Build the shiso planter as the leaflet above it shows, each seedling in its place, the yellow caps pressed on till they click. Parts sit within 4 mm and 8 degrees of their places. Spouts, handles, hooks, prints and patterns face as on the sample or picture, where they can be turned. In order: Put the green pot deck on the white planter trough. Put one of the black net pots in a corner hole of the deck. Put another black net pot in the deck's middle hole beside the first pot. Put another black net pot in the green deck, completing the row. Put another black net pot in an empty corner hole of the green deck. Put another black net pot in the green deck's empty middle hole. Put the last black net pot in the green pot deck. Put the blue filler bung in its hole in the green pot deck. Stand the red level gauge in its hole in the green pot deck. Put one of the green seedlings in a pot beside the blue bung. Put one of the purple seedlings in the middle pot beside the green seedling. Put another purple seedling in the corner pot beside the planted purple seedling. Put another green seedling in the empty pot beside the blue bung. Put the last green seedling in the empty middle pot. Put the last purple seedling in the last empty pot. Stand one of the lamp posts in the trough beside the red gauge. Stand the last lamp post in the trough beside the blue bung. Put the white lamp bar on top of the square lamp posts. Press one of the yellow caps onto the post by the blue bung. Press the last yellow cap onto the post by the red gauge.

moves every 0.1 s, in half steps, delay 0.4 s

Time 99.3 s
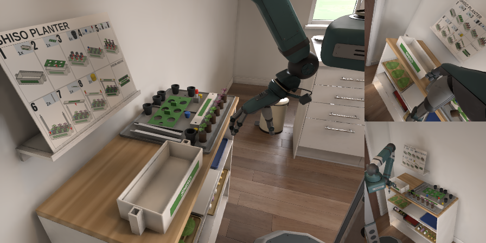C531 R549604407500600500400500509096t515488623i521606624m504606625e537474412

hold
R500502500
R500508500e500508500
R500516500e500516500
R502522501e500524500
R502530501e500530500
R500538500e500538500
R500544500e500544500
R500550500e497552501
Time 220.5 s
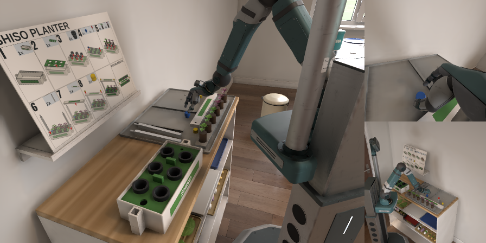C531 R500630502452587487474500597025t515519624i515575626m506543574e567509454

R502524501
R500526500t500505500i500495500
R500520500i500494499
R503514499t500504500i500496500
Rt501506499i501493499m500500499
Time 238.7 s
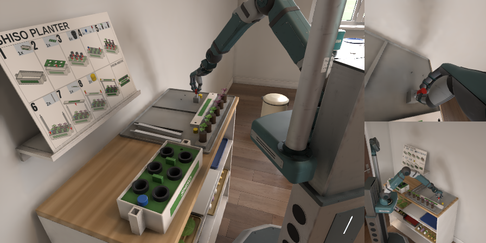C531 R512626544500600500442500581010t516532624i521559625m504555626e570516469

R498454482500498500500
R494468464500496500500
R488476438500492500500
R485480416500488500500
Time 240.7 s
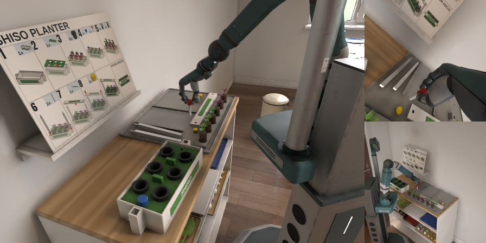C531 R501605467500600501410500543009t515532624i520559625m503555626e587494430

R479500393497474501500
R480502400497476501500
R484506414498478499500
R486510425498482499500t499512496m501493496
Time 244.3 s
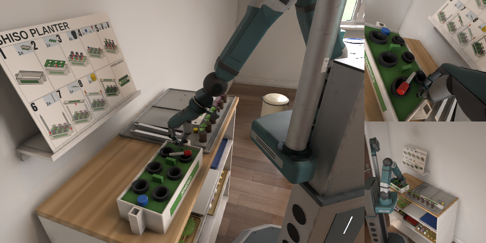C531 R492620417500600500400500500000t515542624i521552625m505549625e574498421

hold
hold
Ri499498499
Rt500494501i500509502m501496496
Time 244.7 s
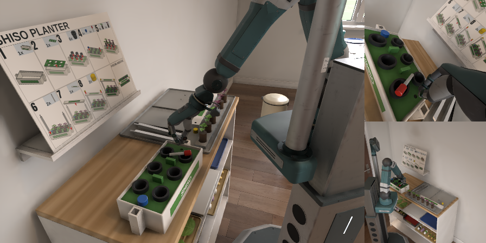C531 R492618417500600500400500500000t515542624i521552625m504550625e576497421

Rt500480503i501527504m502489481
Rt499462502i499540502m502489463
Rt500456499i496538498m501496460
Rt500466497i495524496m500505471
Rt500479496i495516495
Rt500491497m500503495
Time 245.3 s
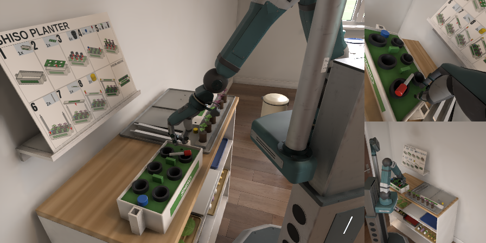C531 R492618417500600500400500500010t515530626i522569629m505541612e576497421

hold
hold
R498492499497502501500t500513501i500491500
R496486501495506502500t500518502i500488501
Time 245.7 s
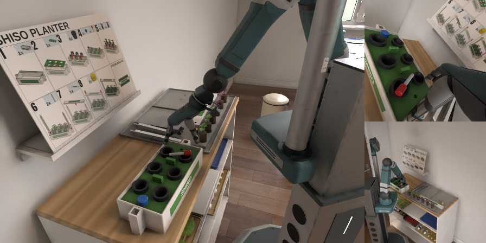C531 R492618417500600500400500500067t515490624i516601625m506543575e576497421

R490484499492512506500t500516501i500488500
R484486497487518508500t500513500i500490499
R478488496481522510500t500512500i500489500
R476490496479526512500t500513500i500488500
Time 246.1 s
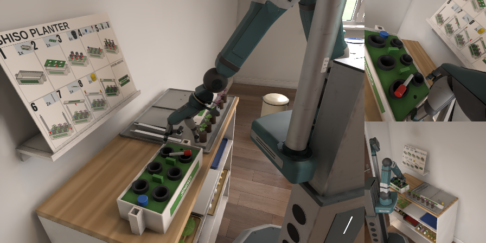C531 R492617417499600499400499502060t515495624i515597626m506543575e577497421

R476490496476526513500t500511500i500488500
R476492496476526513500t500509500i500489500
R474494495476526513500t500499500i500498500
R474496495474524512500t500504499i500494499m500500498
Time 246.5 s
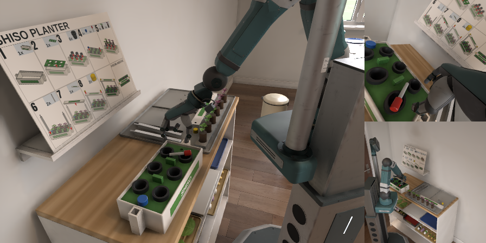C531 R488614416492599488402494516035t515512624i515582625m506543575e577496421

R474496495474524512500t500503500i500497500m500501500
R476498496474524514500
R476498496472524513500t500502500i500498500
R474496495472522513500t501508498i501491498m500500498
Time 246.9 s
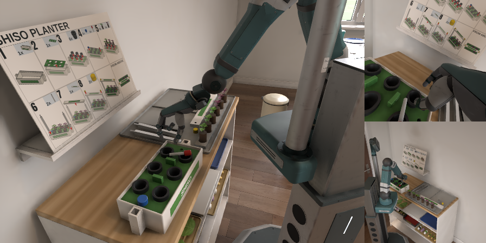C531 R482612414480594473408491537023t515520624i515573625m506543575e575497421

R476498496474520512500t500501500i499500500m500499500
R478498496475518510500
R480498495477516511500t499496501i499504501m500500501
R482498496481512510500
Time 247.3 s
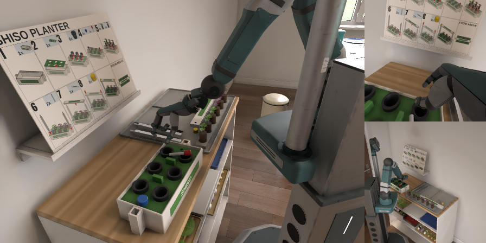C531 R476611412465584459417492555017t515524624i516569625m506544574e571499421

R486500497485510507500t500499500
R490500499488508504500
R494498498492504504500
R498500499495502502500
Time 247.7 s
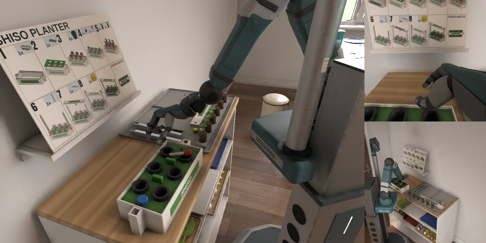C531 R470610411452572449425497567017t515524624i515569625m506543574e566501420

hold
R499500502
R500498500500500500500
hold
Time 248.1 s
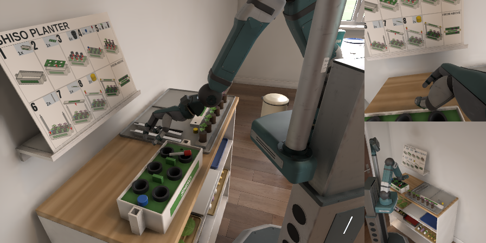C531 R468610410449567447428500569017t515524624i515569625m506544574e564502420

R500500500
hold
hold
B495500495
B487500487
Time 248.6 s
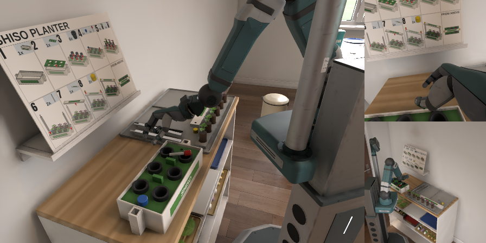C531 R468610410448567447428500570017t515524624i515569625m506544574e564502420

B478500476
R503500499 B469501467
B460502458
B453502452
R500498500 B446503446
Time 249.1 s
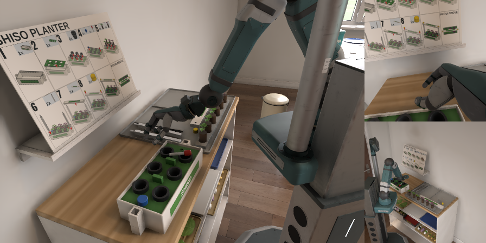C531 R469610410447567448430500572017t515524624i515569625m506544574e565502419

B441503440
B437504436
B434504432
B432504430
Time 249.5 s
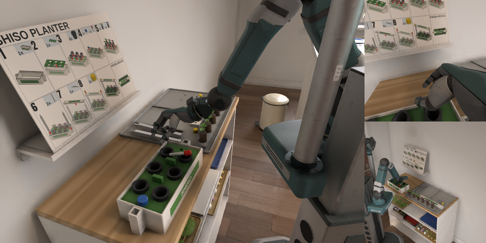C531 R474610411440567456440500580017t515524624i515569625m506544574e570502408

B431505429
B431505429
B433505433
B437504436
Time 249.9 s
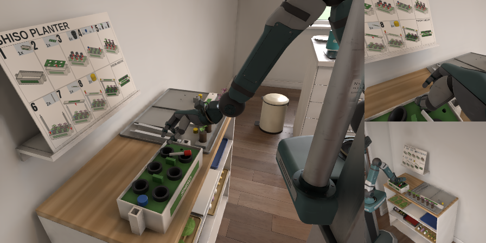C531 R484610410432567470460500592017t515524624i515569625m506544574e576502383

B441504440
B446503446
B452503452
B460502459
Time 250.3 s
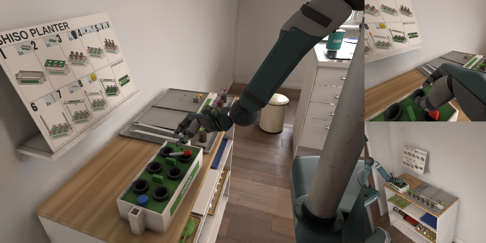C531 R492610408427567486481500598017t515524624i515569625m506544574e577502362

B469502468
R500500500 B477501478
B486501487
hold
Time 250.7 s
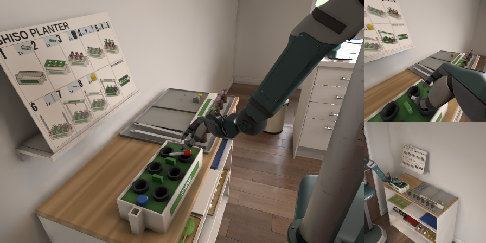C531 R497610405426567496495500600017t515524624i515569625m506544574e575502349

hold
R501502503
hold
hold
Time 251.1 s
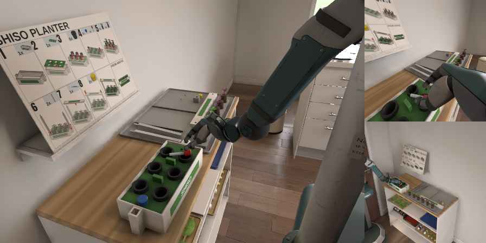C531 R498610402426567500500500600017t515524624i515569625m506544574e572502341

hold
hold
hold
R500500500 B500500500
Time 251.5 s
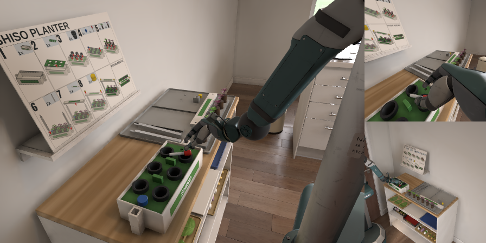C531 R498610403426567500500500600017t515524624i515569625m506544574e572502341

R503506503
R506514508500502500500
R504514508
R502510505
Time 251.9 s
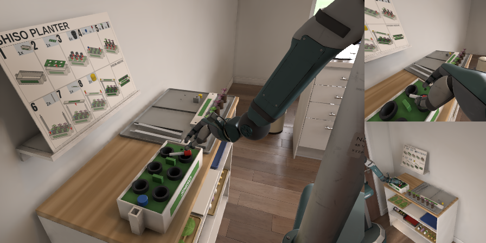C531 R499610403426567500500500600017t515524624i515569625m506544574e572502341

R503506503
hold
hold
hold
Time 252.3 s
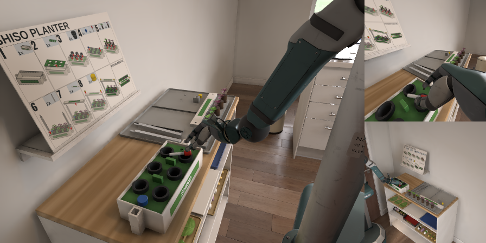C531 R499613405426567501501500600017t515524624i515569625m506544574e571504343

R501504503500500500500
R502512505502500501500
R502522507
R500530506
R501528504
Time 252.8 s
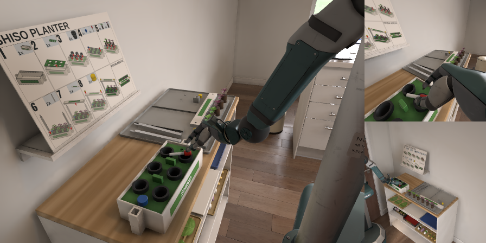C531 R499613405426567501501500600017t515524624i515569625m506544574e571504344

R502524501500500500500t500505500i500496500
R502516501
R502510501t500502500i500497500
R500504500t501506499i501493499m500500498
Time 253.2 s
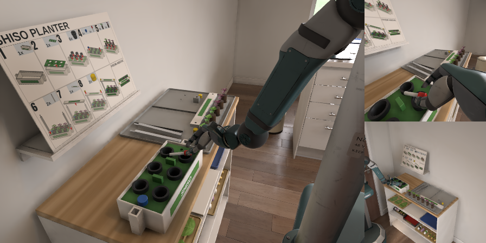C531 R499618406426567502502499600017t515524624i515569625m506544574e568507347

Rt500509498i501490498m500500497
Rt500506499i501494499m500500497
Ri500496499m500500497
Rt500504499i500496499m500500497
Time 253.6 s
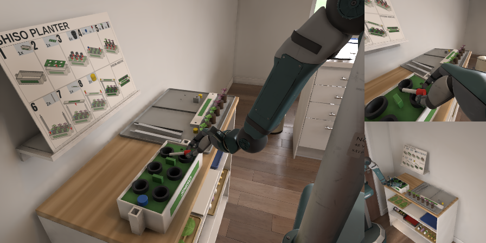C531 R500621406426567502502499600011t516528624i515565625m506544574e566509349

Rt500505499m500500497
Ri501495499m500500497
Rt500506499m500500497
Rm500500497
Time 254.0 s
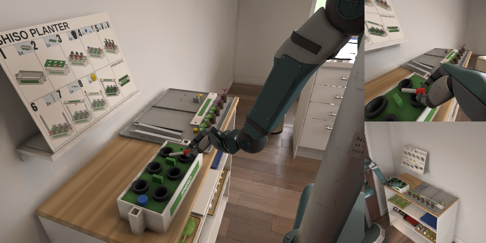C531 R499621406426567502502499600006t516532624i516561625m506544570e566509350

Ri500494498
R502490501t500505499i500495499m500501498
R502480501501500498500t500503499i500497499m500501500
R500464500503496497500m500500502
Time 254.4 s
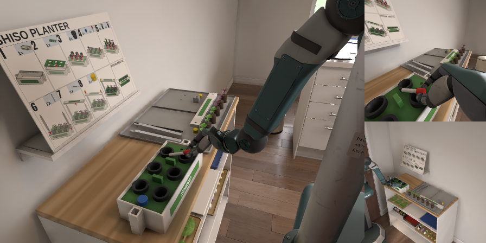C531 R500621406426567502502499600005t516532624i516561625m506544566e566509350

R497456501506494494500
R496460505511490487500
R494470506516484480500
R493478508517482476500
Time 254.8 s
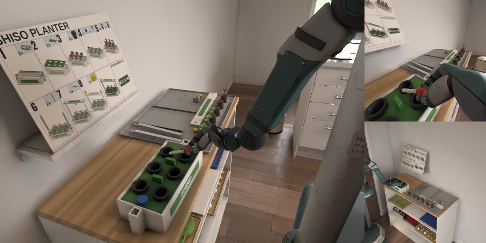C531 R500619406426568502501499600006t516532624i515561625m506545565e567508348

R493482508517480476500
R494486506519480477500
R492488506519480477500
R492490506519480477500
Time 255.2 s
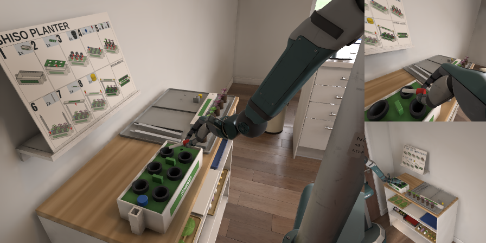C531 R499611408436577502489488599006t516532624i515561625m506544566e572503343

R494492506519480477500
R494492506519478477500
R492494506519478477500
R492494506517478476500
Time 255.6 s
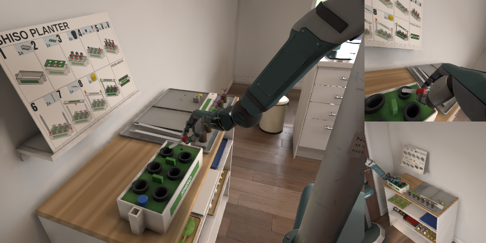C531 R498608409450586505471478593006t516532624i515561625m506544566e573502341

R492494506516478478500
R494494506518478479500
R494496504518478479500
R494498504518478479500
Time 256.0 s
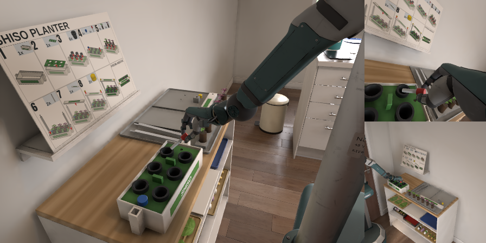C531 R497607411462592510455472585006t516532624i515561625m506544566e573502341

R492498506518478479500
R492498506516478478500
R494498504516478478500
R494498504518478479500
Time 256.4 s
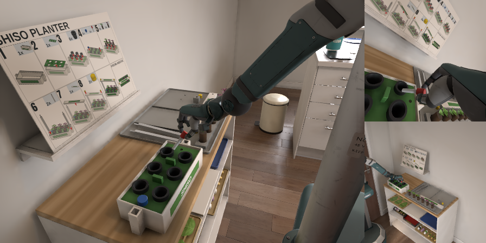C531 R496607412476595518437470572006t516532624i515561625m506544566e573502341

R494498504518476479500
R494498504518476479500
R494498504518476479500
R494500504518476479500
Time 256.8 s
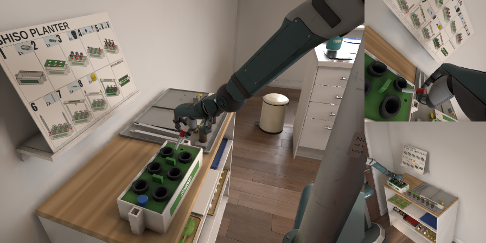C531 R495606414487595528422473556006t516532624i515561625m506544566e572502341

R494502504518478479500
R494504504517478481500
R497504503515480482500
R497504503512484485500
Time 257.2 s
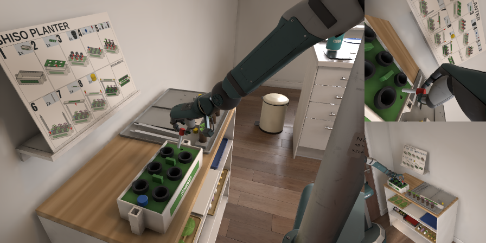C531 R494606415497591541409480537006t516532624i515561625m506544566e571503341

R497504503510486489500
R497506501510488491500
R499508502507490492500
R499510502
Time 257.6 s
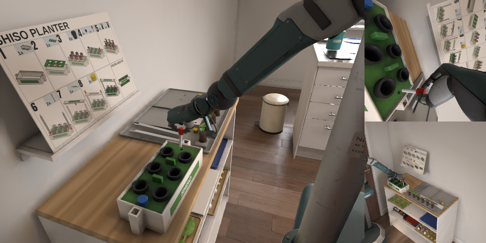C531 R493607417502585552402491519006t516532624i515561625m506544566e569504342

R500510500501498498500
hold
R501502498
R500502500
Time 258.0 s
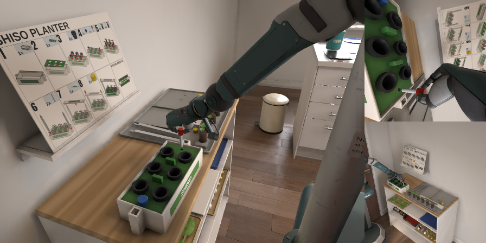C531 R492608417503582557401495512006t516532624i515561625m506544566e568505343

hold
hold
hold
R501502498
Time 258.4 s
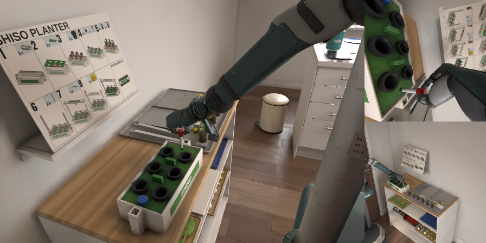C531 R492609417503582557401496512006t516532624i515561625m506544566e568505343

R499506497
R499506497
R501504498
R501504498
R500504500
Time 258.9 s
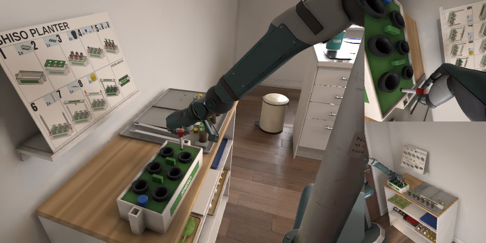C531 R492610417503582557401496512006t516532624i515561625m506544566e567506344

R500506500
R500506500
hold
R500502500
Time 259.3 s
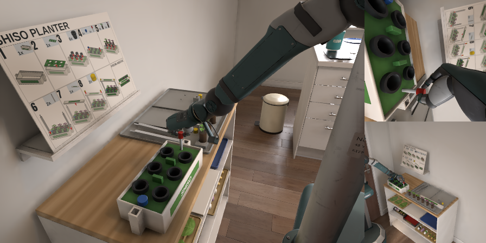C531 R492611417503582557401496512006t516532624i515561625m506544566e567506344

hold
hold
R500504500
R500508500
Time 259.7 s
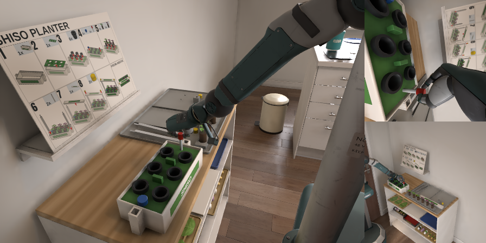C531 R492612417503582557401496512006t516532624i515561625m506544566e566506344

R500518500
R501526498
R501530498
R500532500
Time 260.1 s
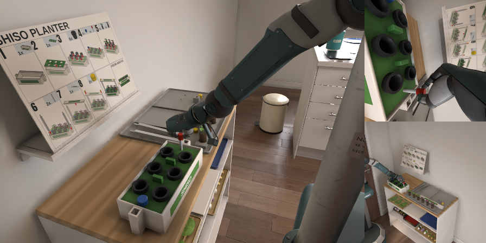C531 R492613417503582557401496512006t516532624i515561625m506544566e566507344

R500528500
R500524500
R501516498
R501510498
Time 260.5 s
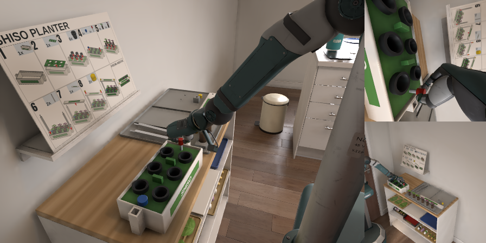C531 R492618417503582557401496512006t516532624i515561625m506544566e564509346

hold
hold
hold
Rt501502500i500499500
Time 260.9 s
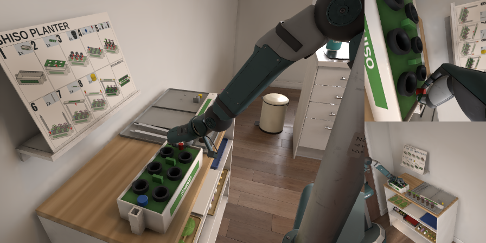C531 R492623417503582557401496512006t516532624i515561625m506544566e562511349

Rt499500500i500499500
Rt500498500i500502500
Rt500498500
hold
Ri500501500m500500501
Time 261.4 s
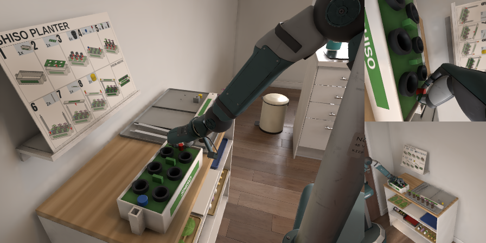C531 R492623417503582557401496511006t516532624i515562625m506544566e561511349

Rt500499500i500502500m500499503
Rm500498504
Rt500499500m500499504
Rt500499500m500499503
Rm500500502
R500496500m500501502
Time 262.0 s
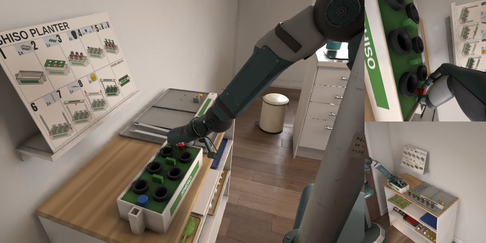C531 R492623417503582557401496512009t515530624i516564625m506544568e561511349

R500490500
R502482501
R502478501m500501501
R500478500
R500484500
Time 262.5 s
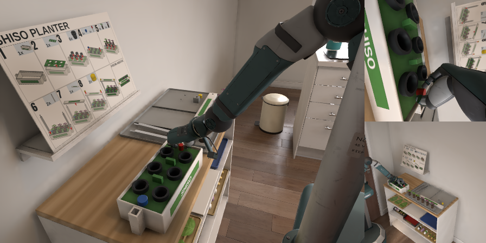C531 R492623417503582557401496512010t515529624i516565625m506542572e561511349

R500492500
hold
hold
hold
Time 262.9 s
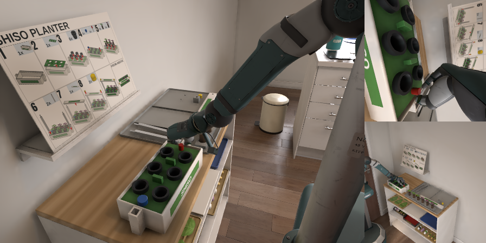C531 R492619417503582557401496512011t515529624i516565625m507544574e564509347

Rt500498501i499502501m500500501
Rt500490502i500512502m499500511
Rt500476502i500522502m498509532
Rt500466499i504532499m497538547
Rt500471498i502527497m497560538
Rt500481497i505518497m500552518
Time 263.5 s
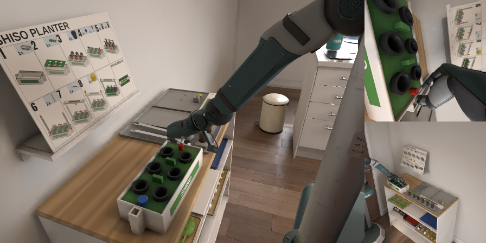C531 R492618417503582557401496512013t515527625i515567626m507544575e564509347

hold
Rm501510499
hold
Rt500502501i500498501m500499500
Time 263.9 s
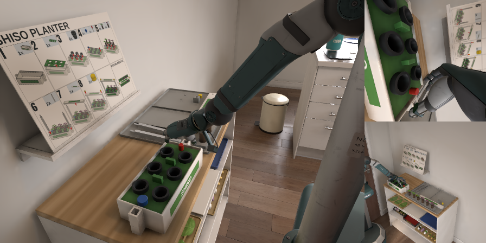C531 R492618417503582557401496512076t515496625i518598626m503576623e564509347

R501498496t500516501i500485501m500488500
R501498492497502501500t500515501i500486501
R501496485492506506500i500489500m500488500
R502494477487510508500i500491499m500488500
